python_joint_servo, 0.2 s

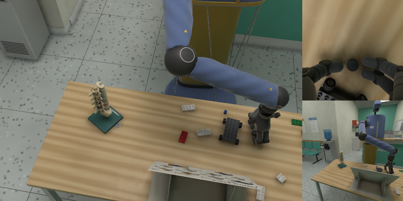R joints 70 0 -112 84 -67 -17 160, 593 189 10, -1 0 -100, 97 24 -1, 40, tips 0 -32 158, 15 31 161, -15 31 160. Torso joints 857. Base. Camera 1377 -249 1415, -56 -5 -83, -6 100 -1
arm.servo_j([1.226, 0.004, -1.947, 1.468, -1.166, -0.301, 2.798])
arm.gripper.move(0.040)
arm.move_thumb(0.000, -0.032, 0.158)
arm.move_index(0.015, 0.031, 0.161)
arm.move_middle(-0.015, 0.031, 0.160)
torso.move(0.857)
base.move(0.000, 0.000, 0.000)

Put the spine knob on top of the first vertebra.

arm.servo_j([1.227, -0.001, -1.963, 1.463, -1.149, -0.298, 2.797])
arm.gripper.move(0.022)
arm.move_thumb(0.000, -0.020, 0.158)
arm.move_index(0.015, 0.018, 0.161)
arm.move_middle(-0.015, 0.019, 0.160)
